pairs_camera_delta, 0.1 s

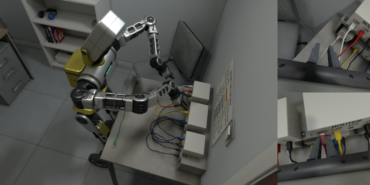R 305 91 1361, 61 62 50, -28 76 -59, 14. L 237 -116 1485, 62 36 70, 23 77 -59, 23. Base. Camera 1285, 1 -61 -79

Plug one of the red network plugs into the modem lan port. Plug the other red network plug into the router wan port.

R: position x=+12 y=+3 z=-2 rotation rx=+0.0 ry=+0.4 rz=-0.6 grip=-14 | L: position x=-3 y=-10 z=+11 rotation rx=-0.2 ry=-3.1 rz=-3.3 | base forward=+0 left=+0 turn_left=+0.0
